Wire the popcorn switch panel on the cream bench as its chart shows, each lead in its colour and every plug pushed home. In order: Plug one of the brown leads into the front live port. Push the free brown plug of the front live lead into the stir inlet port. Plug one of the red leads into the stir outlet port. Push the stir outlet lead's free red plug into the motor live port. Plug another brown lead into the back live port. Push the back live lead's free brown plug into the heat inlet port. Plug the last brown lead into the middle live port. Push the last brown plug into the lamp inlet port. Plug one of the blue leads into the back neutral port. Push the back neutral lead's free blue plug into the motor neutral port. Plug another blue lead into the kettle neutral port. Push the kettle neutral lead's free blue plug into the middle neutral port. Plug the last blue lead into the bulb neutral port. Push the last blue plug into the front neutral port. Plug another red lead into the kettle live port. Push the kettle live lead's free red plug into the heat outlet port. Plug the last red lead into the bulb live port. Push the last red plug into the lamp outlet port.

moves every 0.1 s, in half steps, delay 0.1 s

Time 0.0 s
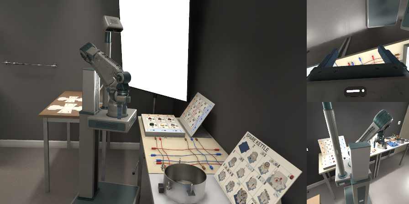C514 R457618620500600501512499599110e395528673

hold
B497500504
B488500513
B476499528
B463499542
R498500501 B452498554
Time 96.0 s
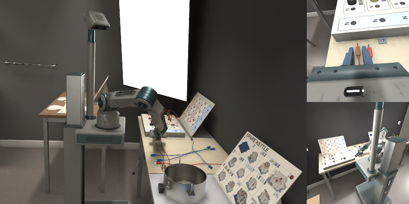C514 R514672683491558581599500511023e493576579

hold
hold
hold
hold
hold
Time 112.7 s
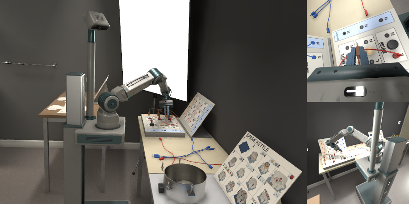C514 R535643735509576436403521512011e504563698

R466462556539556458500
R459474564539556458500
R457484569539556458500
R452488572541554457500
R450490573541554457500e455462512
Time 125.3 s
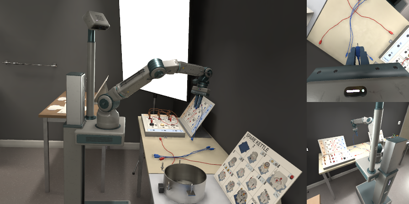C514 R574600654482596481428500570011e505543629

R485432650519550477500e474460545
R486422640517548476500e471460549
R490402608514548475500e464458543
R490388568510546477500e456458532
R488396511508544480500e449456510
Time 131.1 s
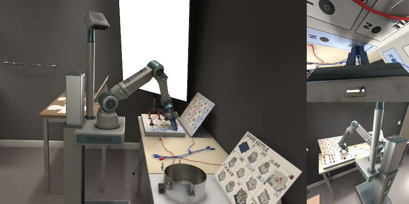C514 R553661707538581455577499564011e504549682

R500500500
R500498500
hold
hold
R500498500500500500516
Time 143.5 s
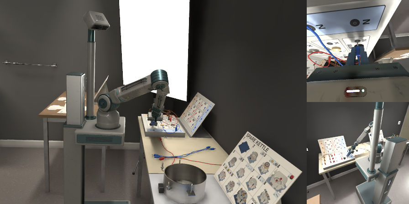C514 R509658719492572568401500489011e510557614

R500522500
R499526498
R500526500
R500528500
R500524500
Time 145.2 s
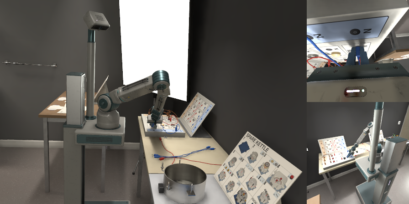C514 R509663720492572569401500489011e512558618

R499500498500500500516
hold
hold
hold
R500498500
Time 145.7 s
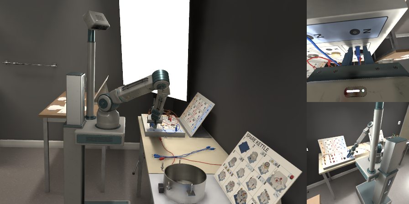C514 R509663719492572569401500489027e512557618

R501492497
R502482490
R503464483
R503446476500500500510
R506426472497500499500
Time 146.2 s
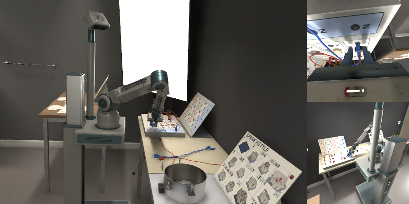C514 R509658717492572568401500489027e509557613

R509414469495498498500
R517422467483494497500
R526440464469490496500
R540470459452486493500
R550494454438482489500e500442574
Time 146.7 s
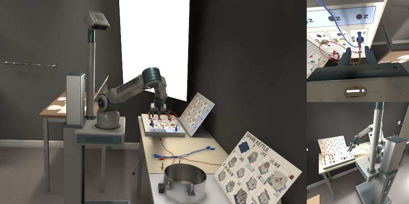C514 R514640708492583556401500485037e498552600

R563508447432474486500
R575514441432468481500
R588516435436460477500
R597516430442452474500
R605516428449444470500e520500553
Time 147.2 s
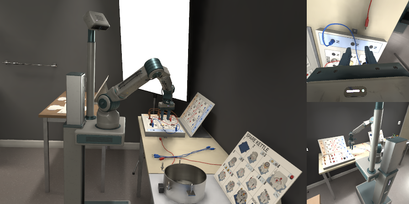C514 R531642694499600502409500459037e501541620

R610516430455440469500e517506534
R611514432462436466500e509504518
R609512437468434465500e502500504
R606512443476430463500e495500487
R604510449482428464500e493504472
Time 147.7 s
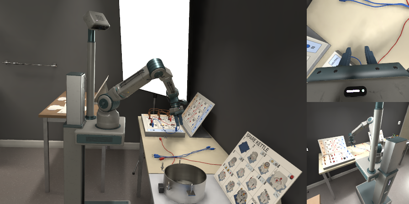C514 R558645677533592477443500418037e504542627

R600510453486428464500e491508455
R597510457492426463500e490518437
R593514459497426463500e494536418
R590516461502424465500e495560399
R586524465506424468500
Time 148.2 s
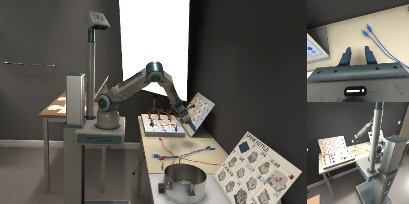C514 R582647666566575502502501400037e502546614

R582530467510426470500
R572542470510434475500
R560550472508444480500
R544554477506462486500
R531552482505476493500
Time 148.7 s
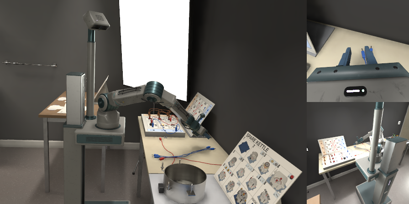C514 R601656658567560544555500417037e502570590

R517542489
R509530495
R504516498
R502506499499500498500
hold
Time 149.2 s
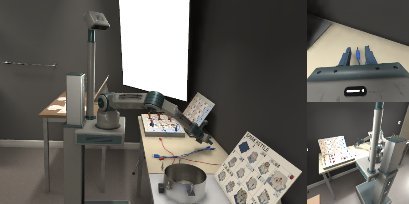C514 R604664656565558550561501421037e504583587

hold
hold
R501508502500498500486
R502520504
R501530506500496500500
R501534506
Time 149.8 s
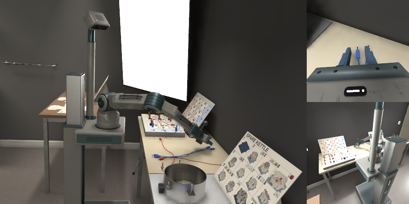C514 R604666656564557551562500421037e505585587

R500528504
R500520500
hold
hold
R500500500
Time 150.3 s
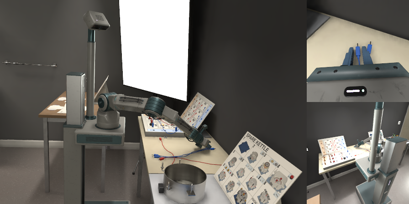C514 R604672657564557551563500422023e505591587

R500500500500500500477
hold
R500500500
hold
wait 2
R500484496
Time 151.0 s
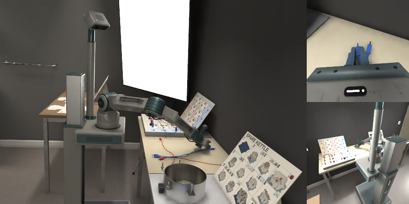C514 R605672657564557551563500422011e505591587

R502466490499498503500
R503440480493496508500
R503420476488494515500
R505398470481492523500
R505382466476490528500e501336637
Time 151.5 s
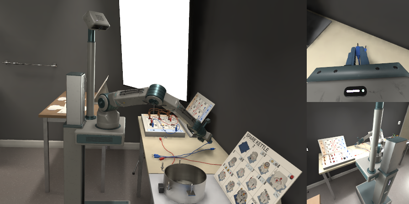C514 R605659653558564550565500424011e506574593

R507372461471488531500e493366639
R503372458469488532500
R502372456467488533500
R496378457467488533500
R477390456467488533500
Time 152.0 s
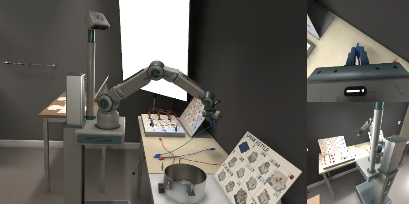C514 R606627643534587535572500430011e504545622

R452404455466488531500
R420422453465488529500
R394438455465486529500
R371452454464486530500e436436524
R359460453464488530500e427432524
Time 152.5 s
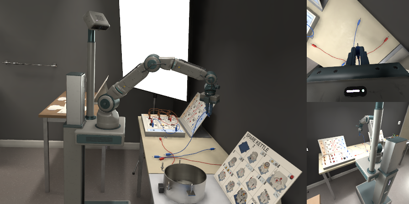C514 R588605632509599510578500438011e499535634

R354464451463488528500e419434526
R354466451463488528500
R355464451463488528500
R360456450462488526500
R375434454461488525500
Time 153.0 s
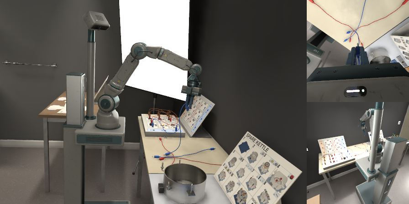C514 R552596620487597479584500446011e478519640

R399412466463486524500
R442398492466486522500
R481398519471486517500
R513424543480486513500
R531454556488484506500
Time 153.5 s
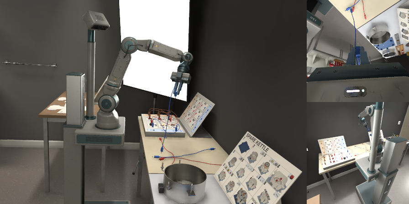C514 R535573617476584451589500455011e463512646

R539482563495482503500
R539496568498482501500
R536502567500482500500
R538502566500484500500
R538500566500484500500
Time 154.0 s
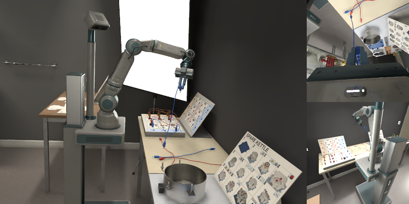C514 R544569633482582445595500469011e468514650

R538504566500482500500
R536520567500482500500e531516513
R534542566500482500500
R529564570500484500500
R520578579500482500500
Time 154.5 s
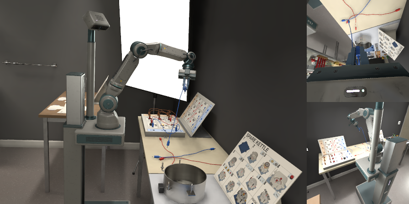C514 R554575650490581443599500484011e476518655

R505586592502480499500
R492588603502476499500
R486574613502474499500
R486560617501470502500
R487546624501468502500
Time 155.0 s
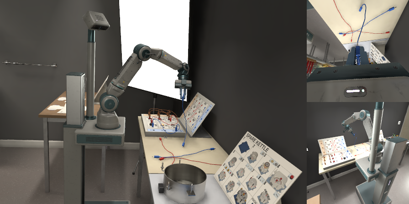C514 R554595675502582442600500503011e481522663

R488540625502466499500e514520545
R490544624502466499500
R492556616500466500500
R494572611500468500500
R495586604502470499500
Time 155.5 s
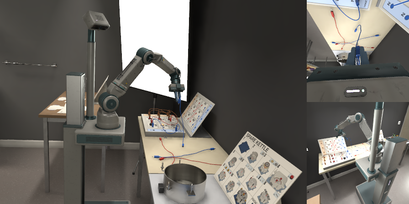C514 R552608706518582445595501532011e486528676

R496606585502478499500
R498624566502484499500e538562552
R498644548e543572550
R498648535e541578549
R497624517e531566538
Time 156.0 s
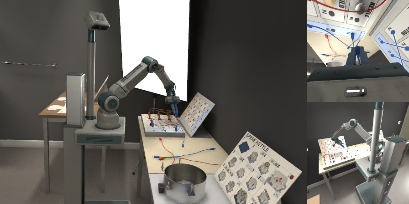C514 R551638724526582449589500546011e494543690

R498590505
R497550499
R499526498
hold
hold
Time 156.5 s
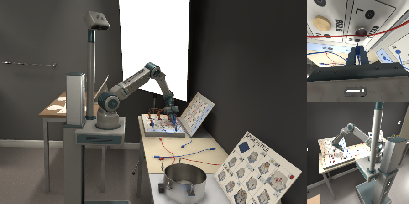C514 R551655726527582449589500546011e499554697

hold
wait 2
R501504497
R501506497498500501500
R500508496
R501508497
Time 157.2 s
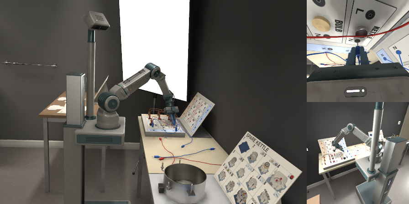C514 R551656726526582449589500546011e499554697

R499512498
R500512500
R500512500
R499510498
hold
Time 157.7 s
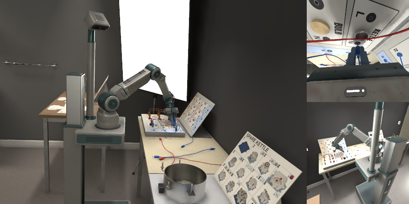C514 R551658726526582449589500546011e499556698

hold
R501514497
R501524497
R501530497
R501532497
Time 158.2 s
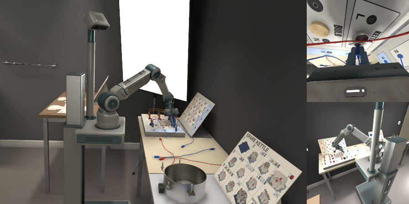C514 R551659726527581448589500546011e500557698

R501534497
R501528497
R501530497
hold
hold
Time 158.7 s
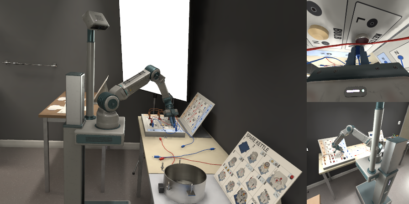C514 R551661726528580447589500546011e500558700

R501522497
R501512497
R501504497
R501498497
R501496497
hold
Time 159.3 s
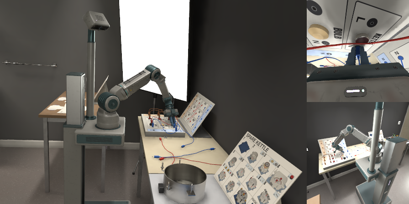C514 R551661726527581448589500546011e500558699

hold
R500500500
hold
hold
hold
R500500500500500500516
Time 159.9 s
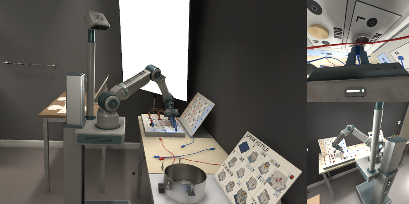C514 R551661726526582448589500546011e500557699

hold
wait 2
R498496501
R497488504
R495476507
R493460513
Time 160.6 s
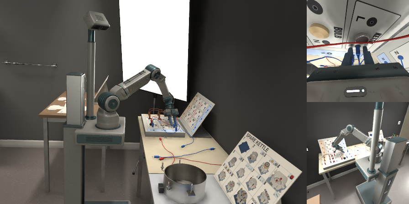C514 R551660726526582448589500546027e499557699

R492442515500498500509
R491422518
R494412514500494500500
R497418508503484501500
R502436495506470504500e482446455
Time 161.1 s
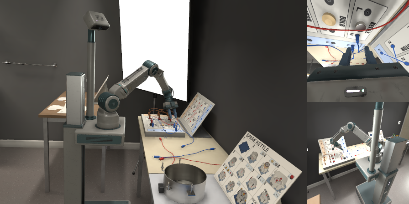C514 R549644730527582449588500548036e494549697

R508462480508456507500
R514484470509442509500
R514500466510432511500
R513506464511428512500
R513510460510428515500
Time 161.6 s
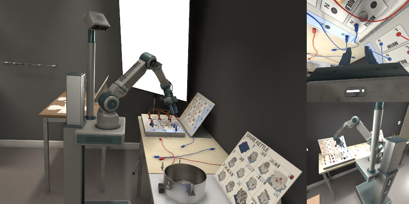C514 R551635725540586469561501579036e490535683

R512512453510430520500
R512516444509432527500e525490395
R512520431507436535500e544510383
R513524421503440541500e559534378
R513524415497444547500e566556383
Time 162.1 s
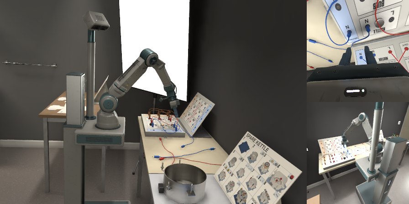C514 R554639712531595498505501600036e494530659

R509524412492446551500e569572402
R507524409487448554500
R507526409482452557500
R509526408475454556500
R508528406467456555500
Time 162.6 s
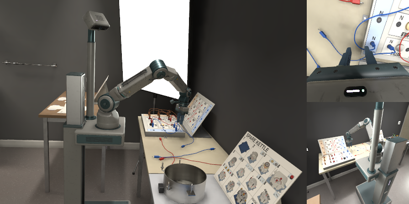C514 R556645690487599494459500591036e509547637

R509528403464458552500
R510530405458462551500e550594544
R512532409458466546500
R512540418461470538500
R512544431467476528500e523568549
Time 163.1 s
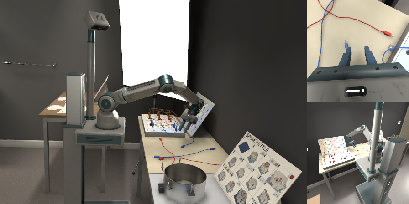C514 R559652666454577457431499573036e522569644

R510546450477484516500e514550540
R508542467486490507500
R505532479
R502522490
hold
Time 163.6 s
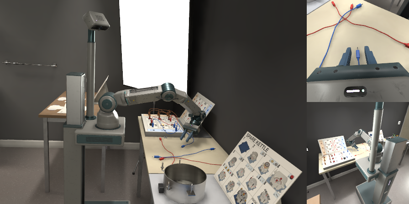C514 R561662654449561439423499564036e526581651

R500502500
hold
hold
R499510498500500500487
R498520496
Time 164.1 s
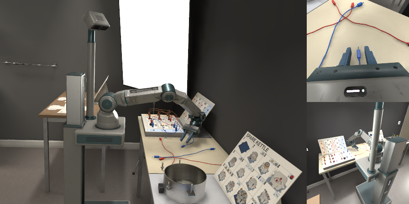C514 R561664654450561439423500564036e526582651

R498532496
R498536496
R497530499
R499520498
R500510500
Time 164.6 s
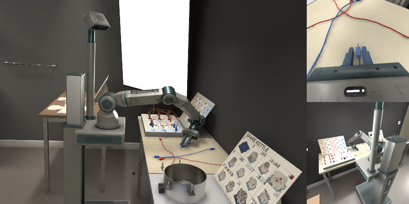C514 R560671653450561439423500564023e527586652

hold
hold
R500500500500500500477
hold
hold
hold
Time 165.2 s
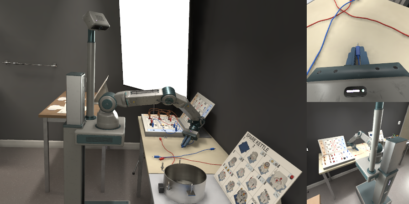C514 R560672653450561439423500564011e527587652

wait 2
R499490503
R497478504
R496458509502500499500
R494440514506498499500
R490418528516494496500
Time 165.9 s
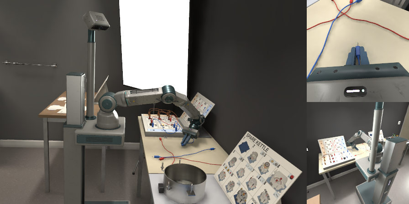C514 R560668654450562439423500563011e526584652

R483406540529490492500e467396463
R475400551545484486500e453378443
R469404558556478482500e438374431
R465416567564476481500e429386426
R461434574569474481500e429406422
